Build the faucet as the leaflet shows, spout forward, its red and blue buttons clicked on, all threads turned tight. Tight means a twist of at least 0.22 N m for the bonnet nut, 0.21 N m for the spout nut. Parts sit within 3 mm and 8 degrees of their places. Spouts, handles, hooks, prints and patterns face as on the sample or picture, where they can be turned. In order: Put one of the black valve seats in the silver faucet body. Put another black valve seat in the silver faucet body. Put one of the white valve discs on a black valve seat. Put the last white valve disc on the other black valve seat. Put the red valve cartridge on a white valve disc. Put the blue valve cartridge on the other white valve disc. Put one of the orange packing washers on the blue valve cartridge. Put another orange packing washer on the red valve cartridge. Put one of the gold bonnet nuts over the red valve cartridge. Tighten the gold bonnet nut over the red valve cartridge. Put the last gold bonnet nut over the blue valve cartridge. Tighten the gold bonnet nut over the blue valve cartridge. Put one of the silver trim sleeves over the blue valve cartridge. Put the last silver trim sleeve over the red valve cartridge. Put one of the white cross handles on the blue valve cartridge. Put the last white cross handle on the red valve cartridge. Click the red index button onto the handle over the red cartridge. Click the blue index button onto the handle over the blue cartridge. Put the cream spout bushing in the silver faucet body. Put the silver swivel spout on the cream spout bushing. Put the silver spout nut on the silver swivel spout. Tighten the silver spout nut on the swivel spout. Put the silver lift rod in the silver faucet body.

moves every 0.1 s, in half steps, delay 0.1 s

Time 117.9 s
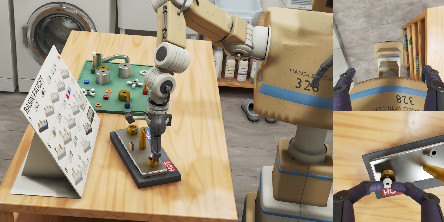C529 R511720579500600500488500599012t500483630i500512631e516619627 L633656581500600500401500511126t500575646i500426647e688591616

R501504502
hold
hold
hold
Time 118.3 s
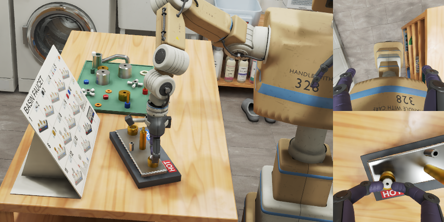C529 R511721579500600500488500599012t500483630i500512631e516620626 L633656581500600500401500511126t500575646i500426647e688591616

R504496502
hold
R504498502
hold
R502500503
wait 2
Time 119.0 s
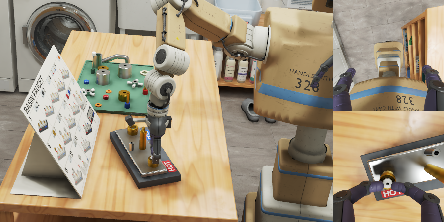C529 R511722579500600500488500599012t500483630i500512631e516620626 L633656581500600500401500511126t500575646i500426647e688591616

hold
R503498500
hold
R501498502
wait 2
